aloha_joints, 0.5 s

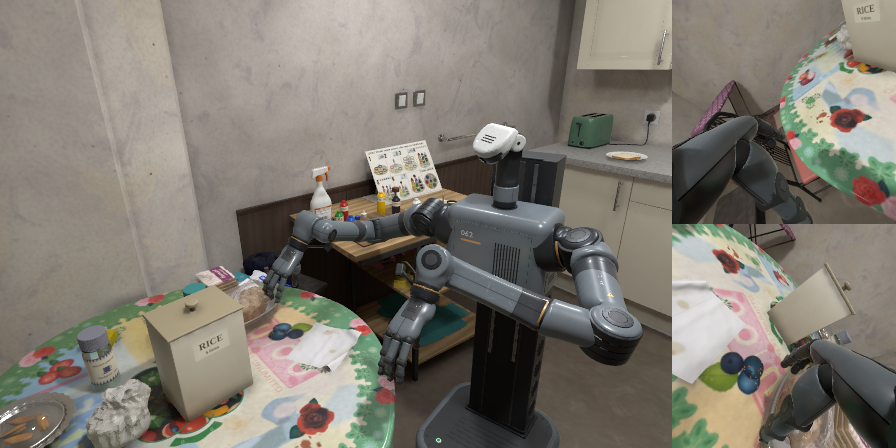R joints -23 60 33 125 58 -75 -3, 439 -521 70, 2 -25 -97, 99 15 -1, 83, tips 17 -1 125, 28 98 126, 6 100 125, -17 98 121. L joints 71 42 -59 118 48 -97 82, 551 -8 131, 0 0 -100, -100 0 0, 96, tips 17 13 122, 29 -106 123, 6 -107 125, -18 -107 121. Torso joints 514. Base. Camera 1204 423 762, -68 -63 -37, -66 75 -5
[1.241, 0.731, -1.030, 2.058, 0.838, -1.693, 1.424, 1.00, 0.017, 0.013, 0.122, 0.029, -0.106, 0.123, 0.006, -0.107, 0.125, -0.018, -0.107, 0.121, -0.399, 1.045, 0.577, 2.190, 1.014, -1.315, -0.054, 0.87, 0.017, -0.001, 0.125, 0.028, 0.098, 0.126, 0.006, 0.100, 0.125, -0.017, 0.098, 0.121, 0.514, 0.000, 0.000, 0.000]

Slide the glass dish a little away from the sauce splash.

[1.242, 0.730, -1.030, 2.058, 0.838, -1.693, 1.424, 1.00, 0.017, 0.013, 0.122, 0.029, -0.106, 0.123, 0.006, -0.107, 0.125, -0.018, -0.107, 0.121, -0.294, 1.096, 0.170, 2.121, 0.569, -1.037, -0.060, 0.88, 0.017, -0.004, 0.124, 0.028, 0.098, 0.125, 0.006, 0.097, 0.125, -0.018, 0.098, 0.121, 0.514, 0.000, 0.000, 0.000]
